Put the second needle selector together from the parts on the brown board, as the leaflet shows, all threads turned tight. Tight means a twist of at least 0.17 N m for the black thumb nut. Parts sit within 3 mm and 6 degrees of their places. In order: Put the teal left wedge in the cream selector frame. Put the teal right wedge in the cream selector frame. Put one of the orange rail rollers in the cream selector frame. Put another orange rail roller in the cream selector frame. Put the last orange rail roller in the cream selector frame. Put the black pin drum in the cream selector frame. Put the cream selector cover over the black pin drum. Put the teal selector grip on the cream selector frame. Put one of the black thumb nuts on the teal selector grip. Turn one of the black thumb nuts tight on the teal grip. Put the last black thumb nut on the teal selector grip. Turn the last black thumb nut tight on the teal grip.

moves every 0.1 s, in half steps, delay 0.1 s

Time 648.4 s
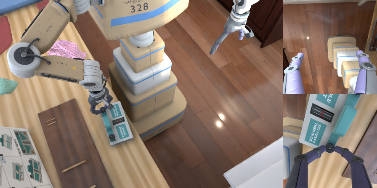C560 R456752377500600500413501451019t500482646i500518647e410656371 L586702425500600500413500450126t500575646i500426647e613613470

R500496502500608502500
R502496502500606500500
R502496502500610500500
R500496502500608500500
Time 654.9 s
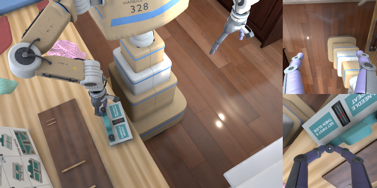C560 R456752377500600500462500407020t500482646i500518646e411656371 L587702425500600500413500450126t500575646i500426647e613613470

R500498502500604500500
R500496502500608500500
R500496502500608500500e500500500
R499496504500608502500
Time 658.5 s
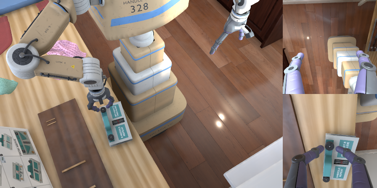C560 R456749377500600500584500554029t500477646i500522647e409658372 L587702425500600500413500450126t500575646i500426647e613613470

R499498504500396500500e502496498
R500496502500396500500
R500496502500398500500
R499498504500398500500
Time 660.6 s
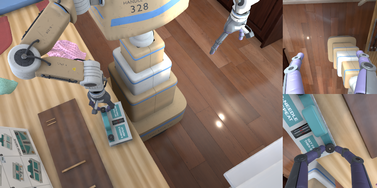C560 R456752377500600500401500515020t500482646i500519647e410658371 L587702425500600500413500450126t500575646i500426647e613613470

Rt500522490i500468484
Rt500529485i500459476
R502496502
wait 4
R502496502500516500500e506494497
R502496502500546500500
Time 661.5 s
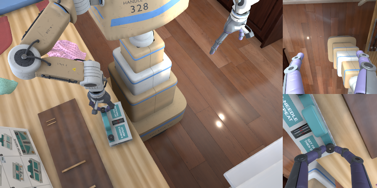C560 R456752377500600500401500517017t500483646i500517646e410658371 L586702425500600500413500450126t500575646i500426647e613613470

R500496502500568500500
R497496504500574500500
R499496504500574500500
R502496502500576500500
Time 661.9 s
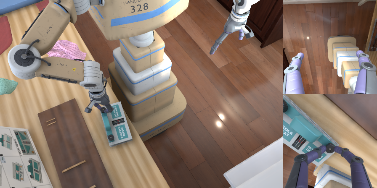C560 R456752377500600501421500562017t500483646i500517646e409658372 L586702425500600500413500450126t500575646i500426647e613613470

R502496502500576500500
R500496502500574500500e504496499
R500496502500574500500
R501498504500574500500
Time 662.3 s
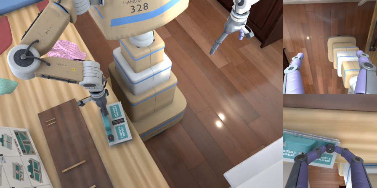C560 R456753377500600500466500594017t500483646i500517646e409658372 L586702425500600500413500450126t500575646i500426647e613613470

R501498504500578502500
R502498502500576502500
R502498502500574500500
R500498502500574500500
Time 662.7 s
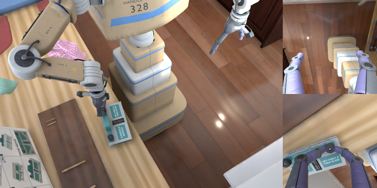C560 R457753377500600500523500597017t500483646i500517646e410659372 L587702425500600500413500450126t500575646i500426647e613613470

R500498502500576500500
R500498502500574500500e504498499
R500500502500576500500
R500500502500574500500
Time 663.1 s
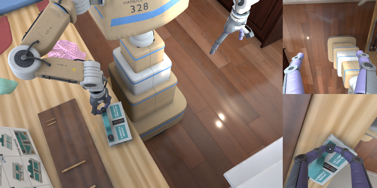C560 R456753377500600500572500570017t500483646i500517646e409659372 L587702425500600500413500450126t500575646i500426647e613613470

R500500502500558500500
R500500502500530500500
hold
hold
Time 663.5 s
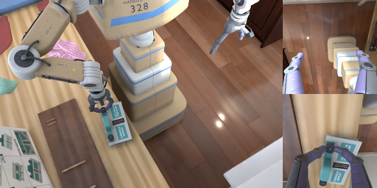C560 R456753377500600500591500542017t500484646i500517646e409660372 L587702425500600500413500450126t500575646i500426647e613613470

R502502502500510500500
R502504502500520500500
R500504502500522500500
R500502502500522500500
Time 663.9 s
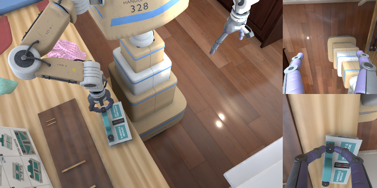C560 R456753377500600500594500533017t500483646i500517646e409660372 L587702425500600500413500450126t500575646i500426647e613613470

R500502502500524500500
R502504502500524500500
R502504502500524500500
R500502502500524500500
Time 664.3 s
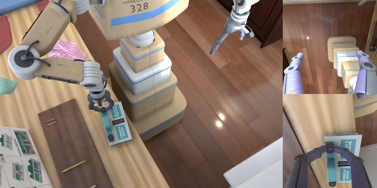C560 R456753377500600500599500516017t500483645i500517646e409661372 L587702425500600500413500450126t500575646i500426647e613613469

R500502502500524500500
R502504502500524500500
R502502502500524500500
R500502502500522500500
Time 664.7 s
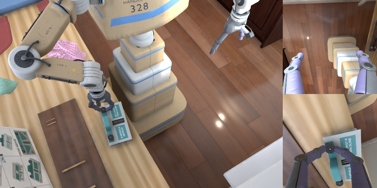C560 R457753377500600500600500498017t500483645i500517646e409661372 L587702425500600500413500450126t500575646i500426647e613613469

R500504502500514500500
hold
hold
R500502502498492500500t500521490i500469484
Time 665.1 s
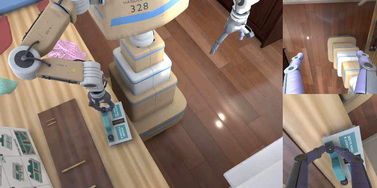C560 R457753378500600500600500490017t500483645i500517646e409661372 L587702425500600500413500450126t500575646i500426647e613613469

R500502502498486500500t500507497i500488496e506496497
R500500502500490500500t500499500i500501500
R500496502t500497500i500503500
R500490502t500496500i500504500
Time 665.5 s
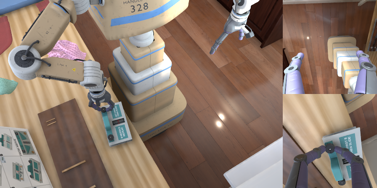C560 R457753377500600500600500496021t500481646i500519646e409660372 L587702425500600500413500450126t500575646i500426647e613613470

R500480502
R500466502e505476497
R500456502t500499500i500501500e507462495
R500446502t500499500e505454497
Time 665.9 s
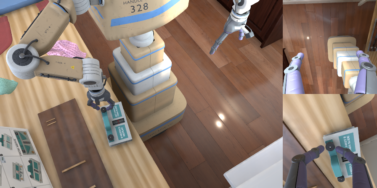C560 R456749377500600500600500497027t500478646i500522646e409657372 L586702425500600500413500450126t500575646i500426647e613613470

R500440502i500501500e503452496
R502438502e504448501 Le500500498
R502438502t500499500e506444503
R500444502e499456506
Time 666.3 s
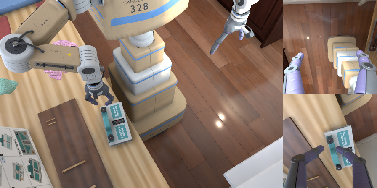C560 R457735377501600499600499497029t500477646i500523646e408644372 L587702425500600500413500450126t500575646i500426647e613613469

R500450502e501464506
R499462504e499472506
R502474502e506478503
R500488502
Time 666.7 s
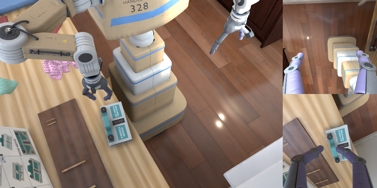C560 R456726377501600500600499497030t500476646i500523646e407637374 L586702425500600500413500450126t500575646i500426647e613613470

hold
hold
hold
hold
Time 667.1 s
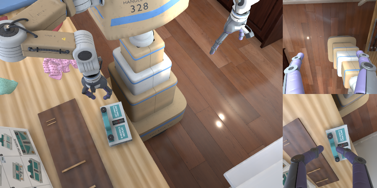C560 R456725377500600500600500497030t500476646i500523646e407637374 L587702425500600500413500450126t500575646i500426647e613613470

hold
hold
hold
hold
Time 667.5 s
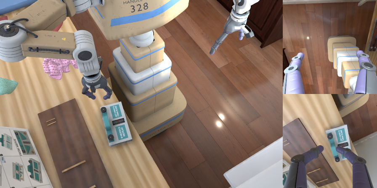C560 R456725377500600500600500497030t500476646i500523646e407637374 L586702425500600500413500450126t500575646i500426647e613613470

hold
hold
hold
hold
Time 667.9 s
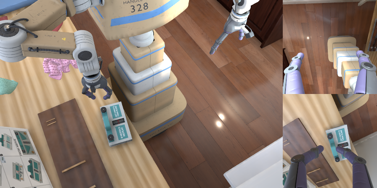C560 R456725377500600500600500497030t500476646i500523646e407637374 L586702425500600500413500450126t500575646i500426647e613613470

done
